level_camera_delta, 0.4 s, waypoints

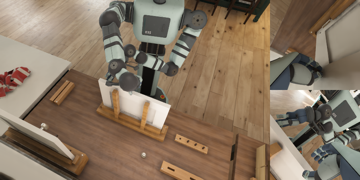R 14 669 482, -1 100 0, 34 0 94, 37, tips 12 15 104, 18 64 106, 4 64 105, -10 64 102. L -118 727 565, -47 11 -87, 39 -86 -32, 0, tips 13 -36 103, 21 -48 106, 4 -42 103, -8 -36 47. Base. Camera 1007, 3 81 58, 100 -4 0

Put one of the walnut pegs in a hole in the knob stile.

R500500499500500501501t500499500i500500500m500500500r500500500 L499500499t501491496i498507497m500503499r500500500 B500500500
